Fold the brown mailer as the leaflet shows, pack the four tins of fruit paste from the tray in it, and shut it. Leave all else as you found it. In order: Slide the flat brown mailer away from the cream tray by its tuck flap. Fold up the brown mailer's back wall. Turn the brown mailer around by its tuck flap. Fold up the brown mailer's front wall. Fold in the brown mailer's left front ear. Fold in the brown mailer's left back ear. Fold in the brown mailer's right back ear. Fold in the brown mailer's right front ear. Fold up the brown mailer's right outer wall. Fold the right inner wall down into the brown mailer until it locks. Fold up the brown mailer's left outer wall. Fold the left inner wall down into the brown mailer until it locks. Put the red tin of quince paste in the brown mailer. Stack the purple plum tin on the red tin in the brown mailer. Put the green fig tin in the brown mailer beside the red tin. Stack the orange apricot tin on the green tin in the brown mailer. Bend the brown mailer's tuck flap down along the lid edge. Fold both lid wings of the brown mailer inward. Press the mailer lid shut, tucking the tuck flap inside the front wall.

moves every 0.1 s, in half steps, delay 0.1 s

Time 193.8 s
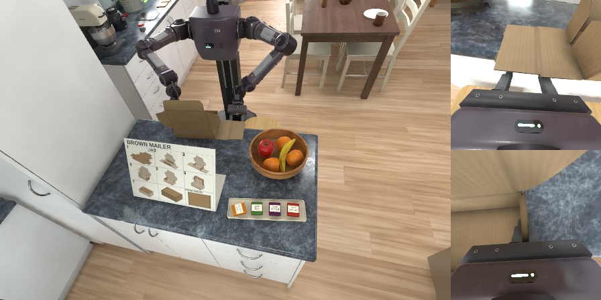C552 R401742479492587452401500517009e364664571 L485753485484551415402499517055e562667544

L503440495513500509500e559518541
L496434495516500515500
L484434499519502522500
L467436502521502526500
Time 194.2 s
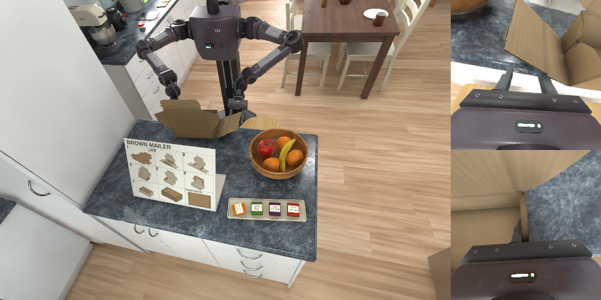C552 R401741479495587451402505519009e363665572 L484741484478559422402487518054e572669552

L456442505522502529500
L451450506522504529500
L457450503519504525500
L467446500518506519500
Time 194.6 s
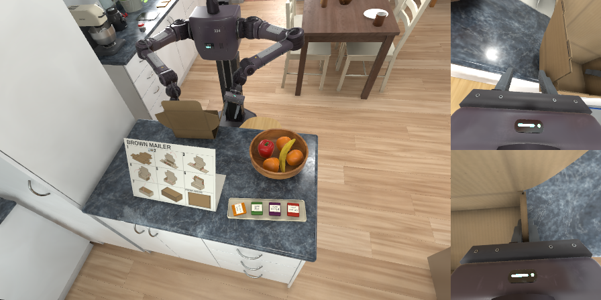C552 R401742479492587452401500517009e364664571 L475729484464564433408465516054e572666553

L472444496516506513500e488472492
L474446492513506506500e479474484
L464464493512504501500e466480472
L454486493509504494500e447480460
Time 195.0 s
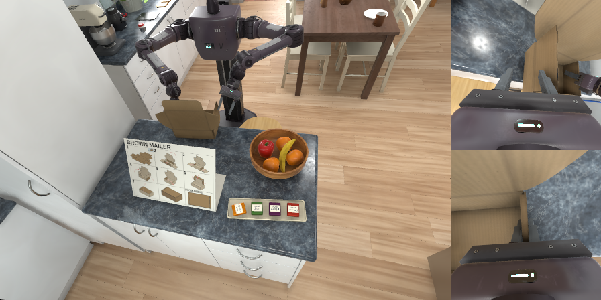C552 R401742479492587451401500517009e364664571 L469719482457569441411458515054e568661550

L447502486507504486500e431480452
L449512478507504478500e414480448
L457516471506504473500e402474452
L467514466507504468500
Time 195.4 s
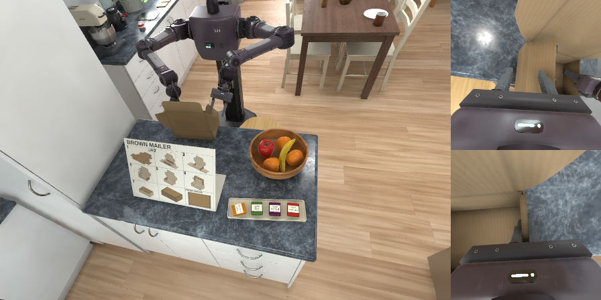C552 R401742479491587452402499518009e364664571 L459721478466578447406470517054e552655540

L477512466507502468500
L483512467507502471500
L493508478503500481500
L498502492501500491500
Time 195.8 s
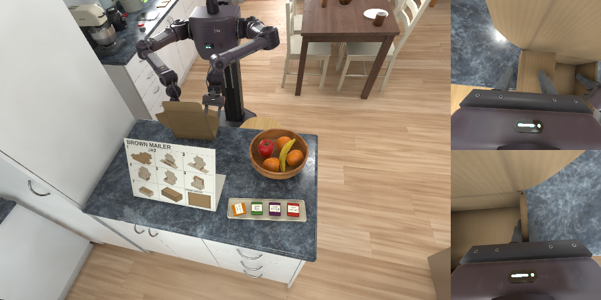C552 R401742479491587452402500518009e364664571 L454723471481586452402488517055e535651535

L501500498501500496500
L503500499
hold
hold
L497512498497500493500
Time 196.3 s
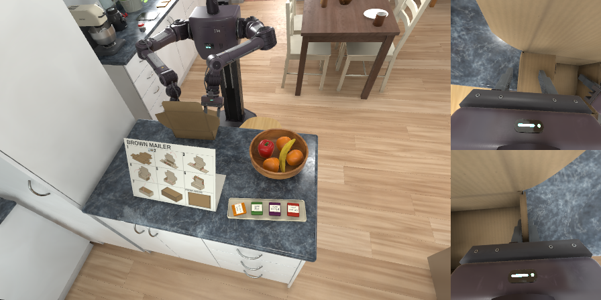C552 R401742479491587452402500518009e364664571 L454723471483586453402490518055e533651534

L493526496496502488500
L492542494496502481500
L496552495495500475500
L505552496494500477500
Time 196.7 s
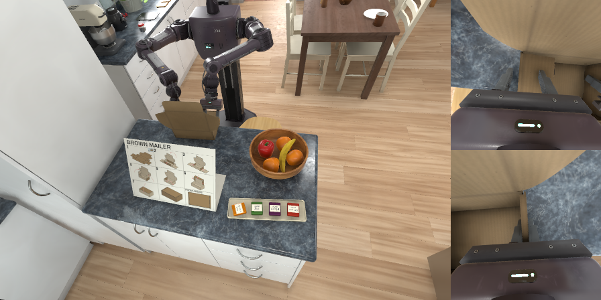C552 R401742479491587452402500518009e364664571 L453730469491587451402501519055e523653533

L513544499496500481460
L520530499497500486460
L520514499499500494460
L513504499499500497500
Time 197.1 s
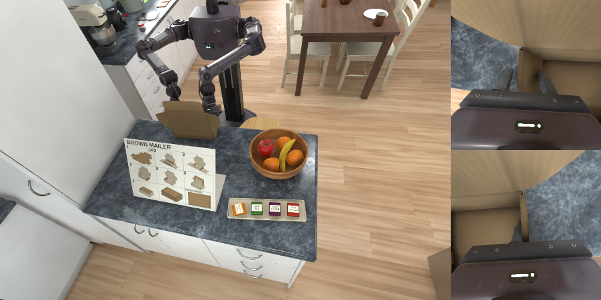C552 R401742479492587452401500517009e364664571 L455738468502586449403513519055e519655532

hold
L502498501501500503462
L504498501501502506500
L507500500500506507500
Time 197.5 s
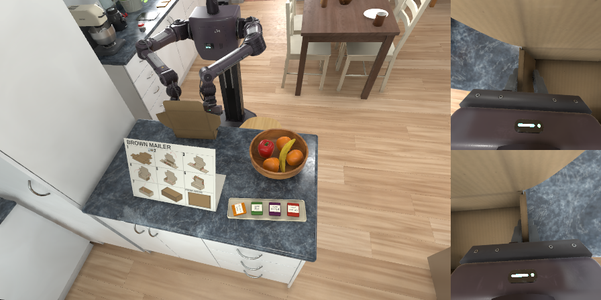C552 R401742479492587451401501517009e364664571 L456737468499586450403510520020e522655532

L506502502501506506500
L503498502501506506500
L502496501499504504500
hold
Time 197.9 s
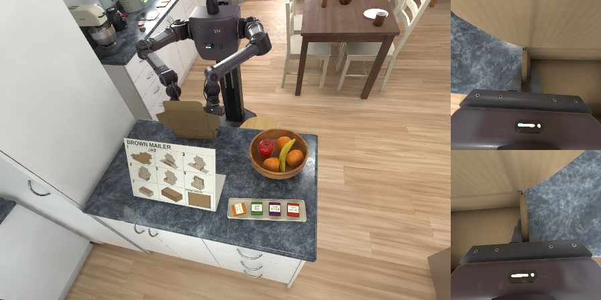C552 R401742479492587452401500516009e364664571 L456738468491586451403504524015e528656532

L502496501500500500500
L501498503
hold
L501498503500502500497
hold
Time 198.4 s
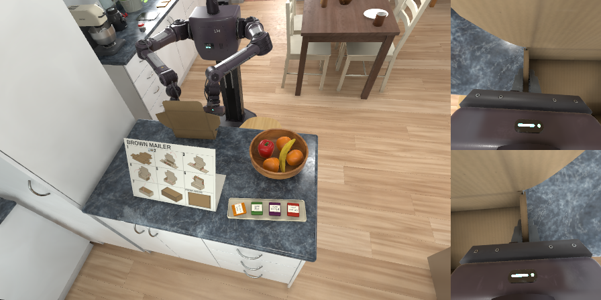C552 R401742479492587451401500517009e364664571 L456738468491586450403504523010e527656532

hold
R516500494497500501508 L518498495500504500500
R536500485 L536498485
R557500475499502502500 L558498474500506500500
R574500468 L572498464e547498509
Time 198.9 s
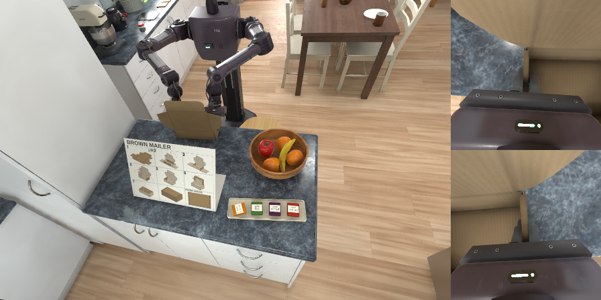C552 R406742477491587451402500518009e370665567 L461738466491586450403504524010e533656533

R581500465497502501500 L579498461500506500500e544496510
R580500467497502501500 L579496461500506500500
R577500467497502501500 L578496463500506500500
R574500468497502501500 L572498464500506500500
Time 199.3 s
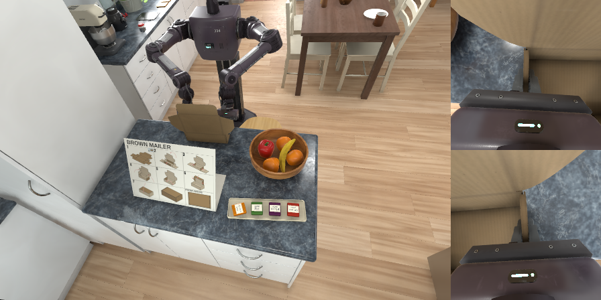C552 R423742469490587452402500520009e387666559 L478738457489586451404503526010e543656536

R561504473496502502500 L560504470
R544508481498502503500 L544512481501502498500
R522514488497500505500 L523526491501500496500
R504520493497502508500 L506538499501498496500
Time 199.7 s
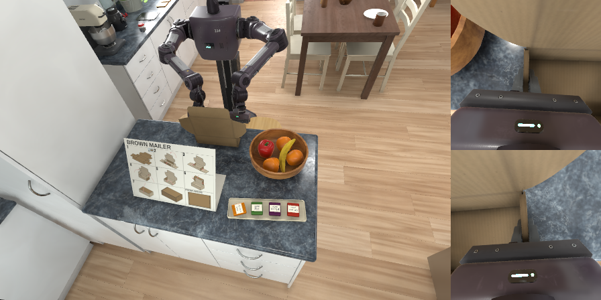C552 R435742464488588453403499522010e401668556 L490738451489586451404503527010e547657537

R501528496497502508500 L502550501501496496500
R501534496498502511500 L501560503501496496500
R501536496 L501560503503498492506
L501552503
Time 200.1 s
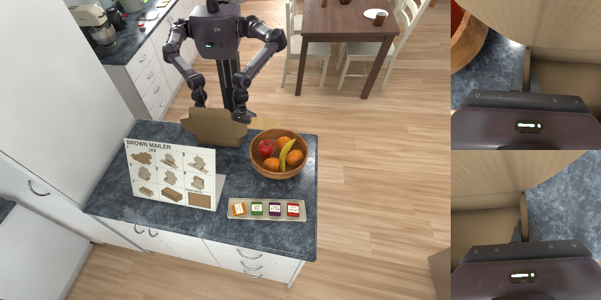C552 R435742464487587453402497522010e404669556 L490740451489585448403502524010e546660536

L501544503504500491500
hold
R501534496498504506500 L500536500
R501530496 L500530500501500496500
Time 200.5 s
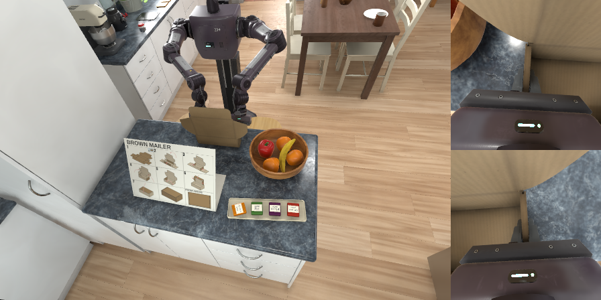C552 R435743464487587453402497522010e404669556 L490742451490586450403503524010e545660536

R501520496496504502500 L500520500500500500500
R501510496496504499500 L500510500501500503500
R501506496496502499500 L500506500501500503500
R501502496496502499500 L500502500501500503500
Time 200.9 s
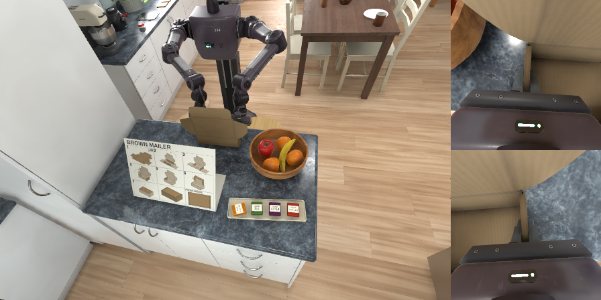C552 R435743464488588453403499523010e402668556 L490742451489587451403501524009e546660536

hold
hold
hold
R497500501494502501521 L498502503497500501521
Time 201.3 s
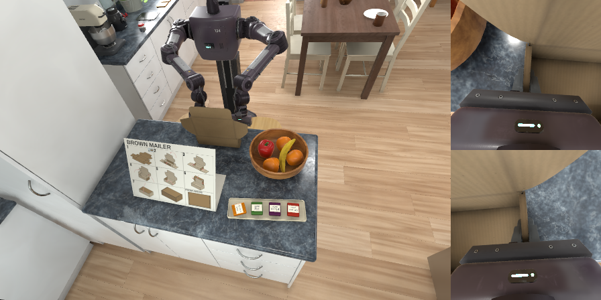C552 R436743464488588453403499523009e402668556 L490742450488587452403500523009e547660537

L498500503
hold
hold
hold
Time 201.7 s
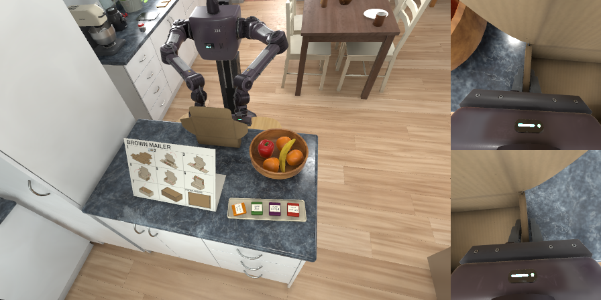C552 R436742464488587453403499523030e401668556 L490742450488587451403500523030e547660537

hold
R499502502
R499500502 L498500503
R501496503 L498496506
R501492506 L499490509
R502474516 L502474516
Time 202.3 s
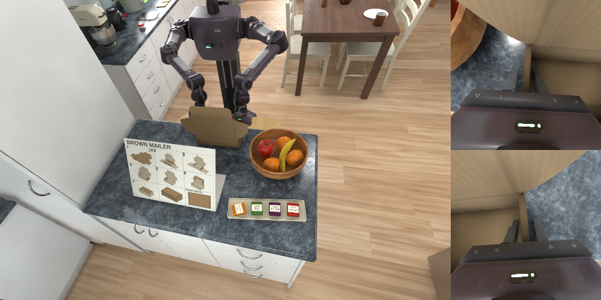C552 R436742464488587452403499524030e401667556 L490742451488587451403500524030e548659537

R503448531 L505448529500500500500e516472513
R508430546498500499539 L509432544
R510426554 L517428554
R514428562e483448511 L526434563
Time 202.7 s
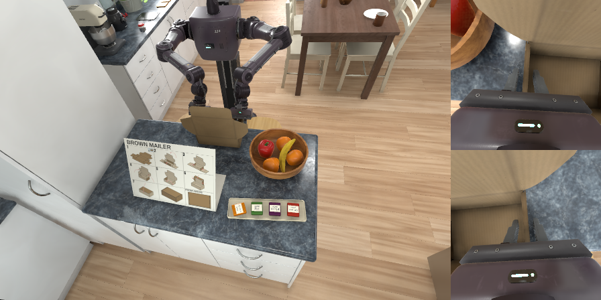C552 R437730470488586451403500524030e394660558 L492730458488586451403500524030e555653542

R517434572e485428519 L537446570
R515440582503502499500e489420524 L545454578502500504500
R508448589506506499500e490422529 L546456583503500509500
R501456597509510497500e494422534 L543454586506500513500
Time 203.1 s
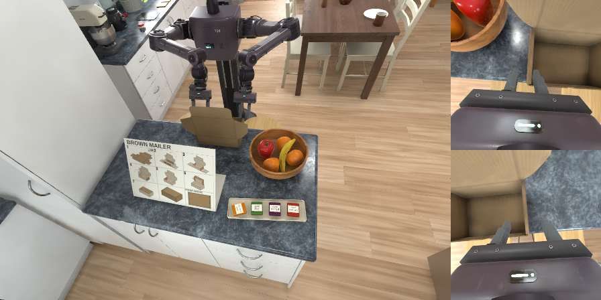C552 R441716486488587452403500525069e390643564 L501719473486586452403498524030e571651554

R496462600513514494500e495424540 L542456588506500516500
R493466601513516494500e497426544 L541456587507498519500
R491466600515516496500e498428549 L540456584507498519500
R493466601515516496500e501430556 L533462573506500516500
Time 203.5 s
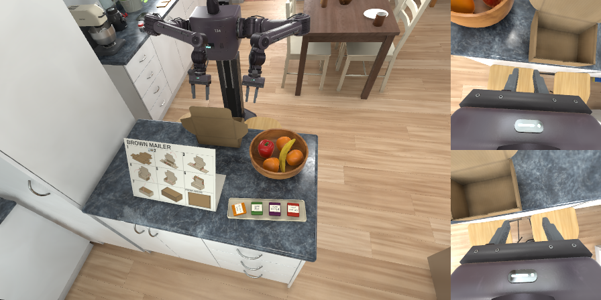C552 R440708508486591460406501534069e388626574 L510709492475586454404484522030e585659572

R493468601513516494500e502432562 L524474554504500512500
R493472587513514494500e503442557 L513486530503500507500
R495480562511510495500e507460543 L502494511
R497490534507506497500e507478526
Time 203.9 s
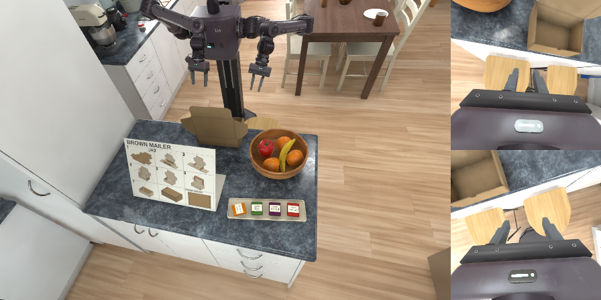C552 R438701528486595471411500545069e387614587 L515704502469584456405476522030e589664579

L497500501
hold
hold
hold
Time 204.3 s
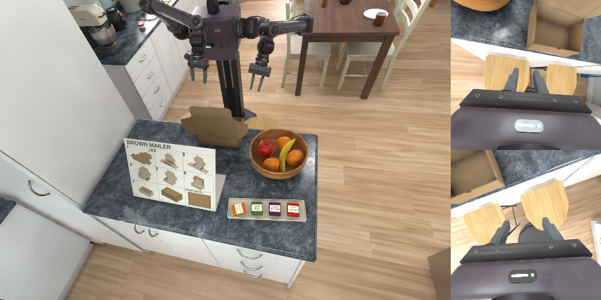C552 R438701529486595472411500546069e388613588 L514704501469585457405476522030e589664579

hold
hold
R495500504 L498498503
hold
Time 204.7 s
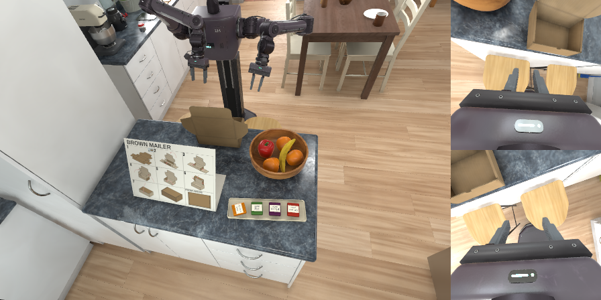C552 R438701530486595472411500546069e387613588 L515704502469585457405476522030e589664579

hold
hold
B500501500
B500505500
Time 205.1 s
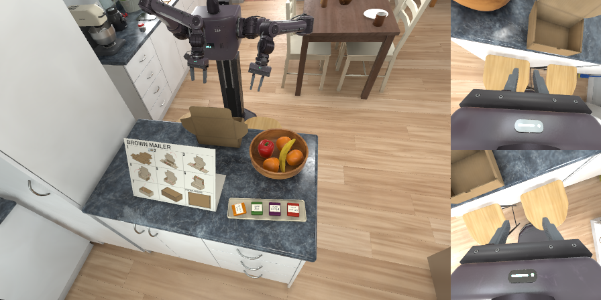C552 R438701530486595472411500546069e387613588 L515704502469585457405477522030e589664579

B500510500
B500515500
B500520500
B499525500
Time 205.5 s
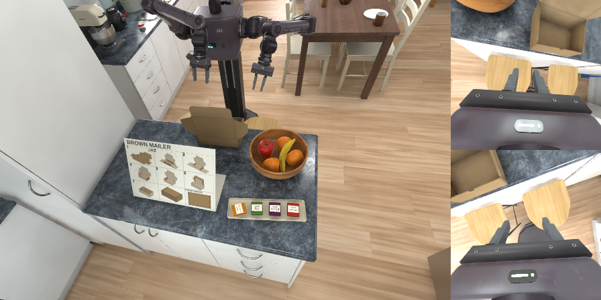C552 R444701528486595472411500546069e393613587 L520704500469585457405477522030e595664578

B499530500
R499498504 B500534500
B500538500
B499542500
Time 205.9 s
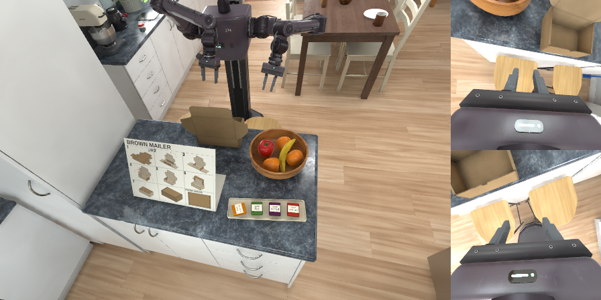C552 R458701526486595472411500546069e408613584 L535704497469585457405477522030e609664575

B499546499
B500549499
B500552500
B499555500
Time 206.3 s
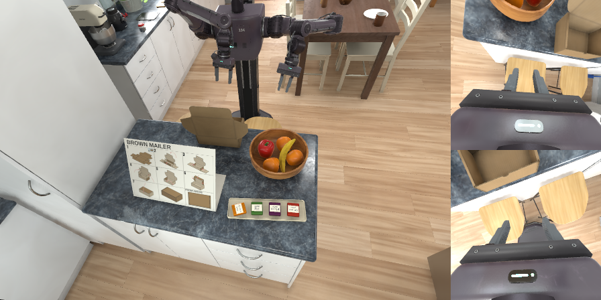C552 R479701521486595472411500546069e429613579 L556704493469585457405477522030e630664570

B499557500
B499558500
B499559500
B499561500
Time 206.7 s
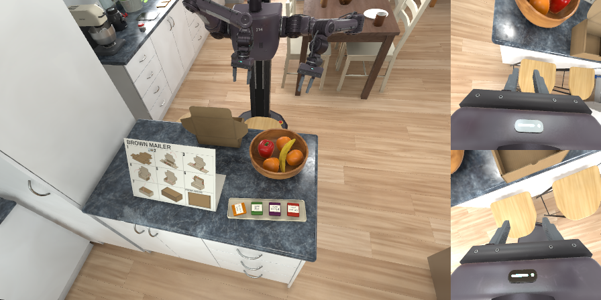C552 R504701516486595472411500546069e454613574 L581704487469585457405476522030e655664564

B499561500
B500561500
B500561499
B499560499
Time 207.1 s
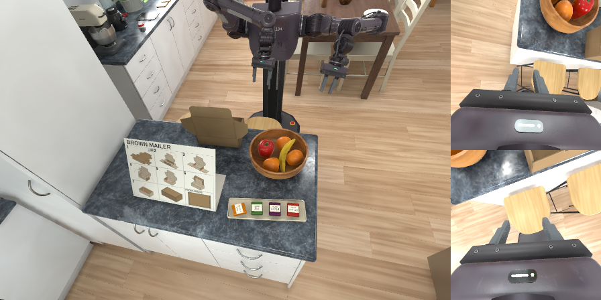C552 R531701510486595472411500546069e480613568 L607704481469585457405476522030e682664558

B499559500
B499557500
B499555500
B499552500
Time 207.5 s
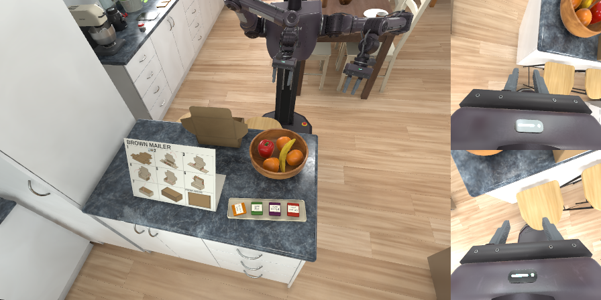C552 R555701504486595472411500546069e505613563 L632704476469585457405476522030e706664553

B500549500
B500546499
B500543499
B499539500
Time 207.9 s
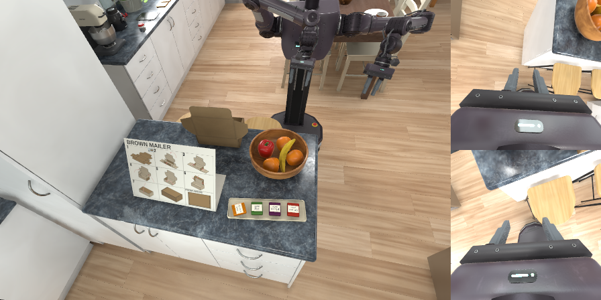C552 R575701500486595472411500546069e525613558 L652704471469585457405476523030e726663548

B499534500
B499530500
L497496505500500500500 B500526500
B500521500
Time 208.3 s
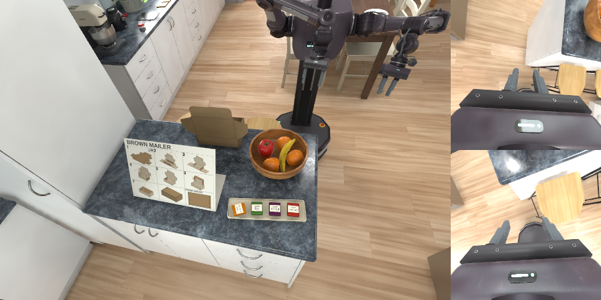C552 R589701497486595472411500546069e538613556 L665704469469585457405476523030e740664545

B500516500
B500510500
B500505500
B501503498
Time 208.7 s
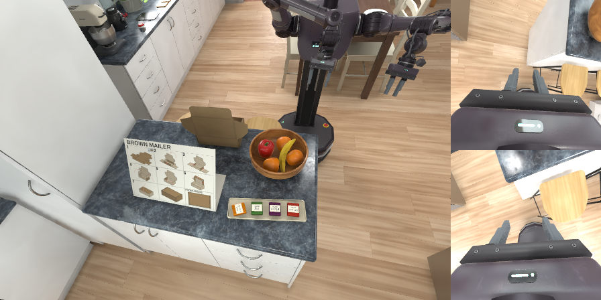C552 R594701496485595472411500546069e543613554 L670704467468585457406476522030e745664544

L496498502 B505508492
B510516484
B516525476
B521533469
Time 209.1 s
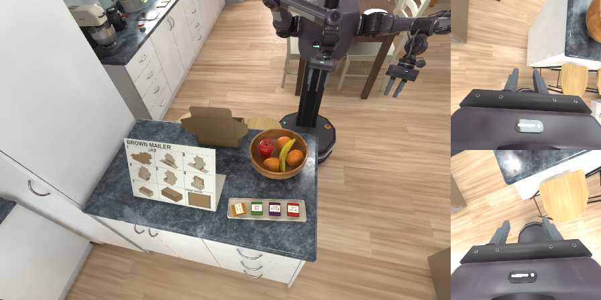C552 R593701493485595473413500550069e546613552 L669704461467585458406477527030e747664533

B526540462
B530545457
B533549452
B535552449
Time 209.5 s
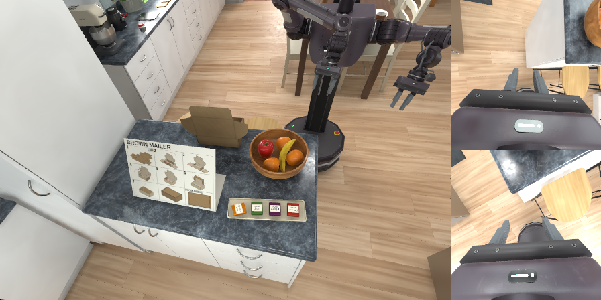C552 R596701479481595475421500561069e556613545 L666704438462585463411476538030e753664501

B537554447
B537554446
B537553447
B535552449
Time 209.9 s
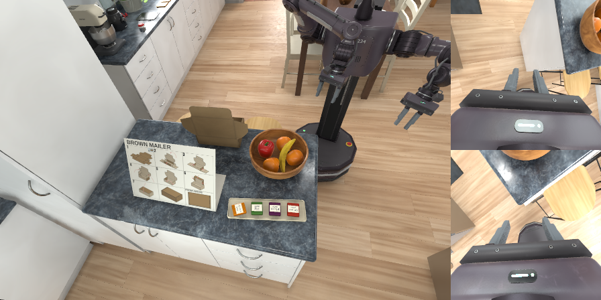C552 R595701464477595479432500573069e567613536 L658704411456585470418476553030e754664459

B533549452
B530544457
B526538463
B520531469
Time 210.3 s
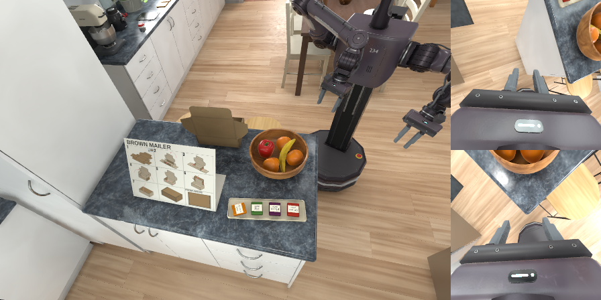C552 R593701451475595482442500582069e574613526 L648704390452585476426476563030e749663425

B515524476
B510516484
B505508492
B502503497
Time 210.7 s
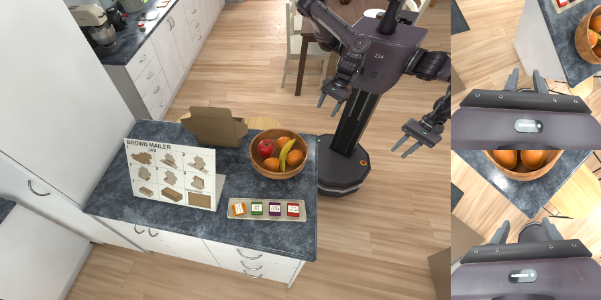C552 R591701446474595483447500585069e576613523 L643704383451585479430476567030e746664412

B505506495
B510512489
B515519484
B519525479
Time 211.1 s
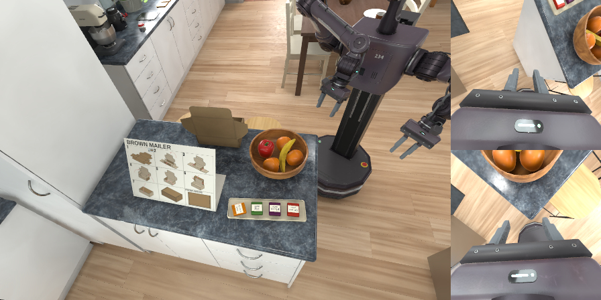C552 R589701444473595484449500586069e578613519 L639704379451585480432477569030e743664404

B523530474
B527534470
B531538466
B535542462
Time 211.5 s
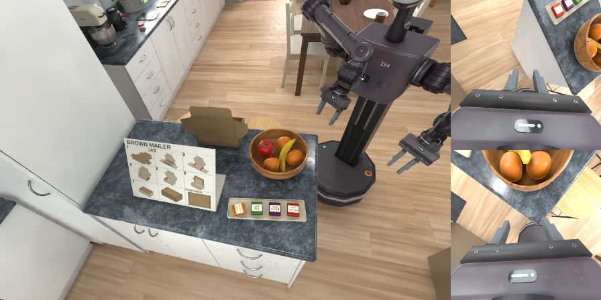C552 R584701430472595487458500591069e580613509 L627704361449585485439476576030e735664379

B538545459
B540548457
B542551455
B543553453
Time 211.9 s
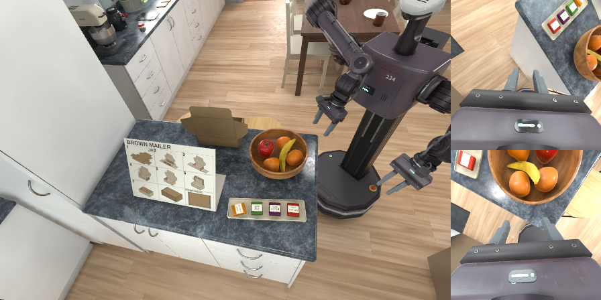C552 R576701416470595490469500595069e582613493 L611704342447585492448476582030e718664345

B545553452
B545554451
B545554451
B545553451
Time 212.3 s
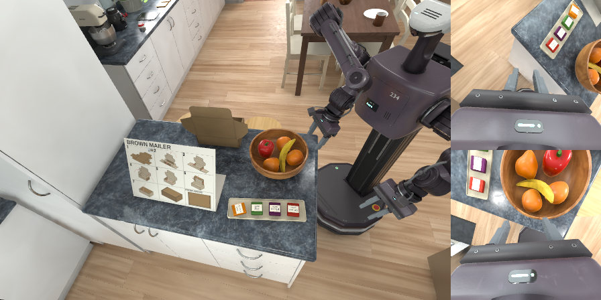C552 R565701401469595495484500599069e581613476 L587704322447585499461476589030e694663308

B544552453
B542551455
B540548457
B537545460
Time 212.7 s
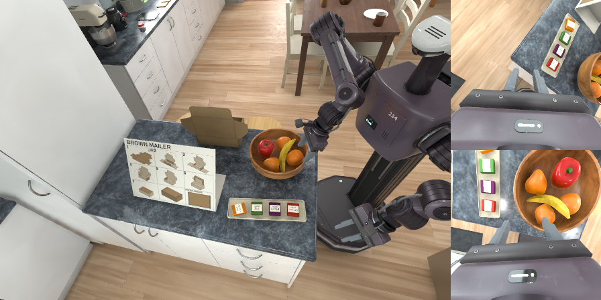C552 R550701386469595500499500600069e578613460 L560704305447585508476476594030e666664278

B534541463
B530538466
B527533470
B523529474
